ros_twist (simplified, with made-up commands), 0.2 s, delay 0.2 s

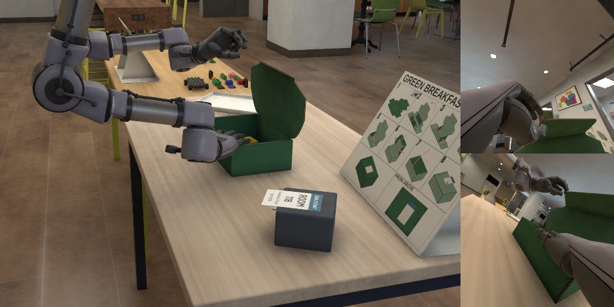R 305 -80 815, 26 40 -88, 62 63 47, 29, tips 56 104 75, 30 141 98, 5 154 102, -20 145 98, -45 123 84. L 437 110 1076, 39 -89 -23, -46 3 -89, 17, tips 15 -31 124, 22 -63 126, 5 -62 125, -11 -40 66, -27 -38 59. Base. Camera -159 -1308 1345, 35 87 -35, 93 -37 1

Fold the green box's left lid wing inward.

right_twist: {linear: {x: 0.000, y: 0.000, z: 0.000}, angular: {x: 0.00, y: 0.00, z: 0.00}}
right_gripper: {position: 0.028}
right_thumb: {thumb_x: 0.000, thumb_y: 0.000, thumb_z: 0.000}
right_index: {index_x: 0.000, index_y: 0.000, index_z: 0.000}
right_middle: {middle_x: 0.000, middle_y: 0.000, middle_z: 0.000}
right_ring: {ring_x: 0.000, ring_y: 0.000, ring_z: 0.000}
right_little: {little_x: 0.001, little_y: -0.005, little_z: 0.007}
left_twist: {linear: {x: -0.003, y: 0.010, z: 0.003}, angular: {x: 0.00, y: 0.00, z: 0.00}}
left_gripper: {position: 0.016}
left_thumb: {thumb_x: 0.000, thumb_y: 0.000, thumb_z: 0.000}
left_index: {index_x: 0.000, index_y: 0.000, index_z: 0.000}
left_middle: {middle_x: 0.000, middle_y: 0.000, middle_z: 0.000}
left_ring: {ring_x: 0.000, ring_y: 0.000, ring_z: 0.000}
left_little: {little_x: 0.000, little_y: 0.000, little_z: 0.000}
cmd_vel: {linear: {x: 0.000, y: 0.000}, angular: {z: 0.00}}
